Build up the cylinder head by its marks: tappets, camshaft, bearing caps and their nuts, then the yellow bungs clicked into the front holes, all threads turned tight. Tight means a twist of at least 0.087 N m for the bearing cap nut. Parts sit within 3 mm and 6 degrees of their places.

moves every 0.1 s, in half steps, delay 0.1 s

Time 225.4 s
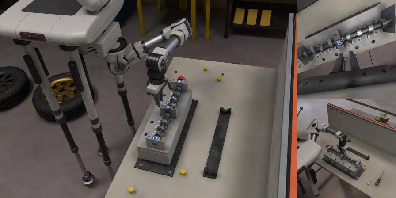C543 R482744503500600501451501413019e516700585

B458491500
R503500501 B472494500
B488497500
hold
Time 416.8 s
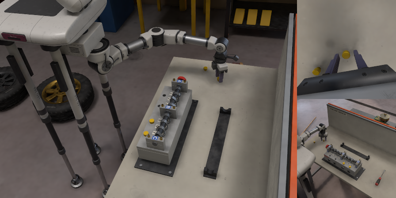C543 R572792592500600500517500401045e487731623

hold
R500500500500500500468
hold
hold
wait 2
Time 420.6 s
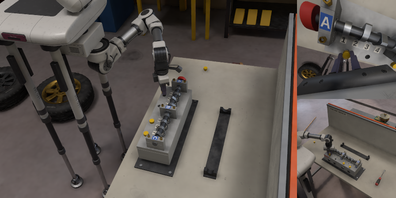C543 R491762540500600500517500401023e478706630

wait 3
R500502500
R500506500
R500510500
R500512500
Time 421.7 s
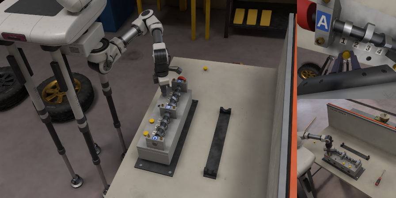C543 R491765540500600500517500401023e478707630

hold
hold
R500516500
R500522500
R500528500
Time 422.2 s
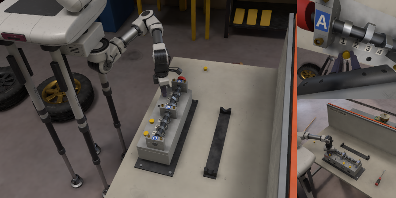C543 R491766540500600500517500401023e478707630

R500532500
R500532500
R500530500
R500518500
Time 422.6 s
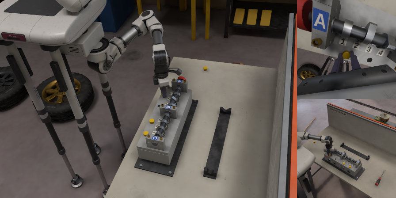C543 R491767540501600500517500401023e479708630

R500510500
R500504500
R500498500
R500496500
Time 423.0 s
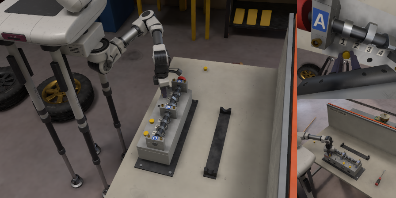C543 R491767540500600500517500401023e478708630

hold
hold
R500500500500500500500
hold
hold
hold
R500500500500500500512
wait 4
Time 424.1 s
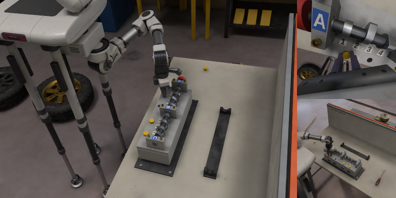C543 R491767540500600500517500401023e478708630

hold
R500494500
R500476500
R500454500
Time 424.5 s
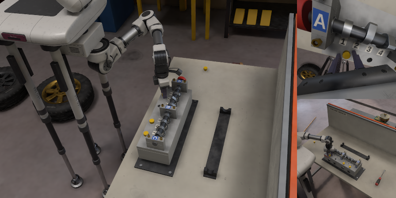C543 R491766540500600500517500401035e478708630

R501430502
R508418512500500500510
R526422531
R544440552
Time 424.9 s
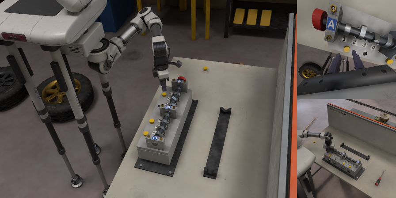C543 R491755540500600500517500401035e476702630

R559468571
R567492578
R569504581
R569512581e461494528
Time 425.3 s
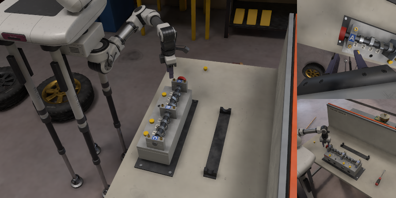C543 R501744552500600499517499401045e469704638

R566520581e461484524
R565528579
R564538575
R563546573
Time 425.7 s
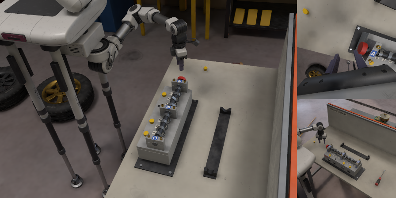C543 R517748572500600500517500401045e462705643

R562548574
R562548574
R562548571
R562548571
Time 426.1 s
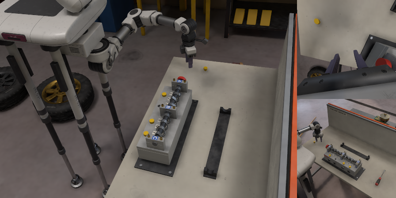C543 R530758588500600500517500401045e461712646

R562546571
R562546571
R562548571500500500500
R562548571
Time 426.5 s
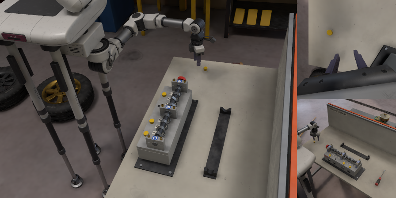C543 R542767602500600500517500401045e463718646

R559548566
R548546554
R527542530
R511534509
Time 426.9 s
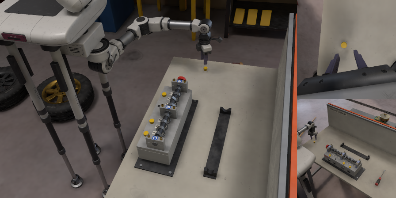C543 R555778619499600499517499401045e467724643

R503522501
R502510499
R502504499
hold
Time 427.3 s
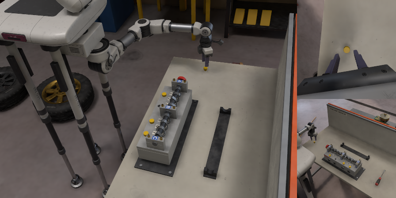C543 R556784620500600500517500401045e468726643

R500500500
hold
R500504500
R502514499
R501524497
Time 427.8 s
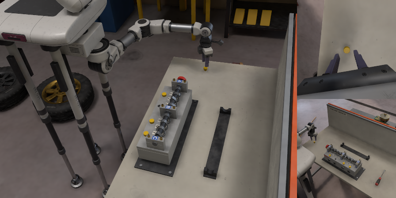C543 R557784620500600500517500401045e468726643

R501530497
R501532497
R502528499
R500518500
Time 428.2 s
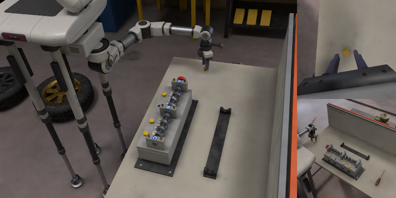C543 R557790620500600500517500401045e468729642

R500508500
hold
hold
R500500500500500500468
hold
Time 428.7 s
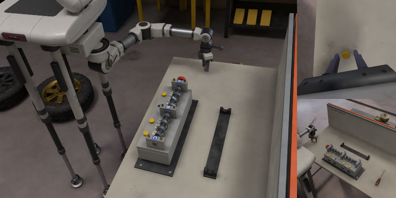C543 R557792620500600500517500401045e469730642

hold
hold
hold
hold
hold
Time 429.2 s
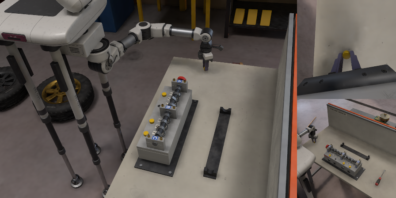C543 R557792620500600500517500401023e469730642

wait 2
R500486500
R498468497
R483450478
R464440454
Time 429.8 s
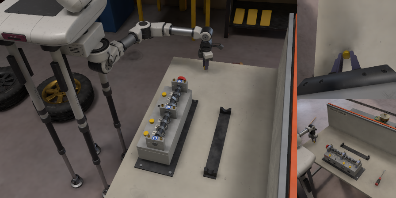C543 R557790619500600500517500401023e468729642

R452436439
R446434430
R443434425
R443434425
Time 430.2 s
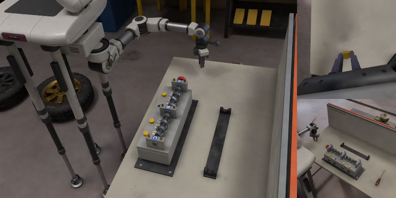C543 R548776607501600500517500401023e464722645

R443434425
R443434425
R444434424
R444434424
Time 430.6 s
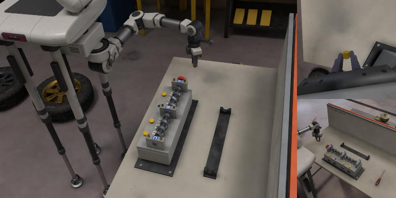C543 R536762591501600500517500401023e462714645

R443434425
R442436424
R439446420
R437456417
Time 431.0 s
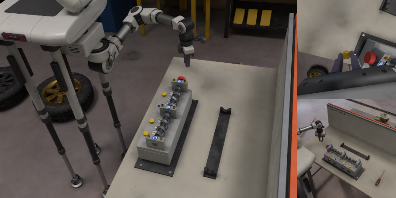C543 R523748575501600500517500401023e464705642

R435470414
R433482410
R432492409500500500500
R432500409
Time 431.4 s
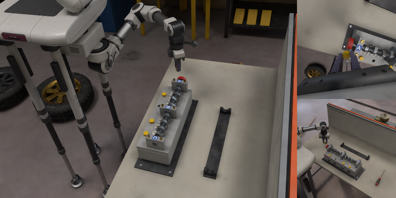C543 R510741556500600500517500401023e468698636

R432506409
R432508409e543484442
R434516412e555506434
R436526415e553508431
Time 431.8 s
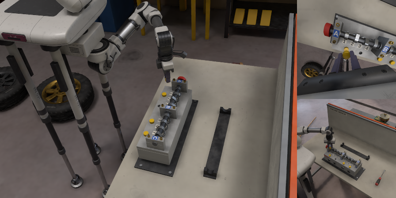C543 R497742539501600501517500401023e477693625

R450552432
R466578456
R483578478
R496560493
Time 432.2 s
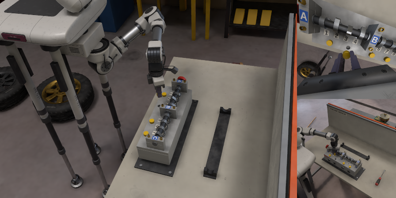C543 R484753522500600500517500401023e486696613

R500536500
R500520500
hold
hold
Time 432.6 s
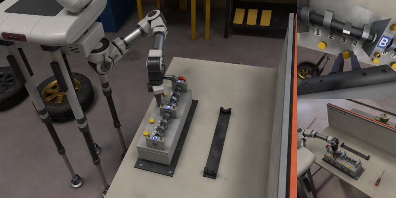C543 R484761521500600500517500401023e488699612

hold
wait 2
R500502500
R500506500
R500510500
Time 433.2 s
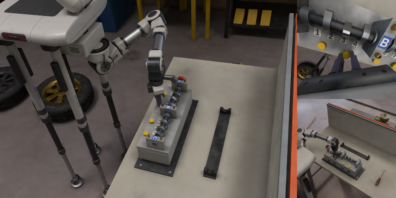C543 R484762521500600500517500401023e488700612

R500512500
R500512500
R500510500
R500510500
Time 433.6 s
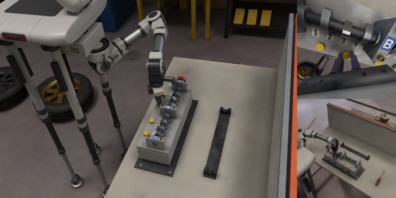C543 R484764521500600500517500401023e489701612

hold
hold
R501514502
R500522500
R500528500501500502500
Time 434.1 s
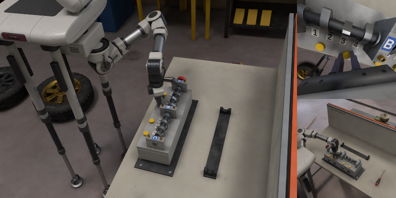C543 R484765521501600500517500401023e489701612

R500532500
R500532500
hold
R500518500
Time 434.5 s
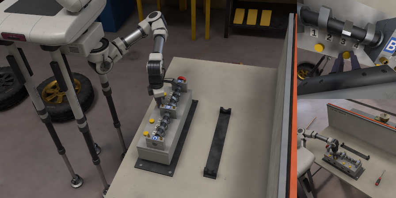C543 R484767521501600500517500401023e489702611

R500510500
R500504500
R500498500
Re502490499
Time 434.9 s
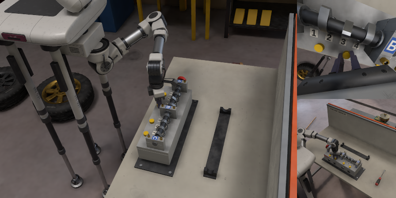C543 R484767521500600500517500401023e489702612

hold
hold
hold
R500496500
hold
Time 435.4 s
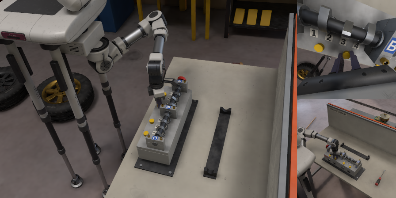C543 R484767521500600500517500401023e489700612

hold
hold
hold
R500500500500500500500
hold
hold
hold
R500500500500500500512
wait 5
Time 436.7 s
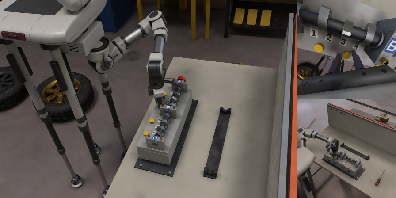C543 R484767521500600500517500401033e489700612

R500494500
R500478500
R500456500
R500434500
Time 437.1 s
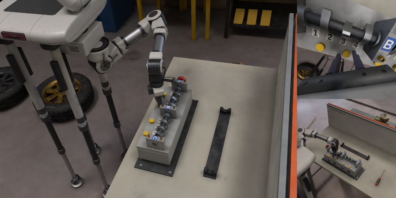C543 R484763521500600500517500401035e489700612

R500416500
R500406500
R500402500
R501404502
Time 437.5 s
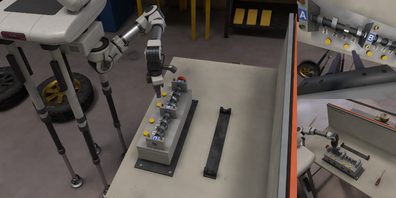C543 R484745521500600500517500401035e486693612

R501416502
R500440500
R500462500
R500480500
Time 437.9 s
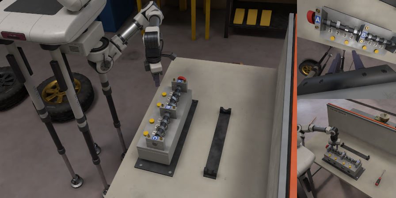C543 R484729521500600500517500401035e484687611

R500490500
hold
hold
hold
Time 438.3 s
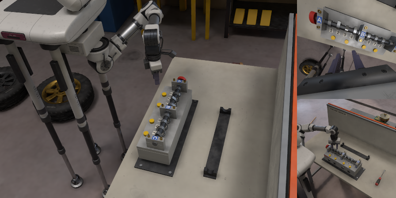C543 R484727521500600500517500401035e483685611

hold
hold
hold
hold
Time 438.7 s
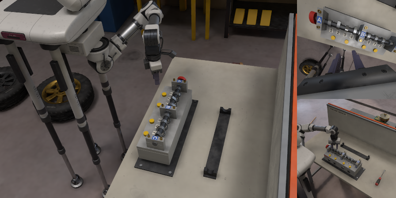C543 R484727521500600500517500401035e483686610

hold
hold
hold
hold
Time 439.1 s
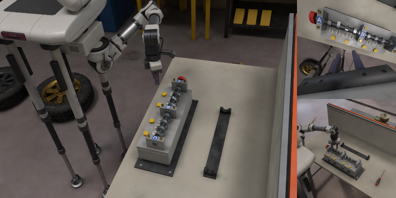C543 R484727521500600500517500401035e483686610

done
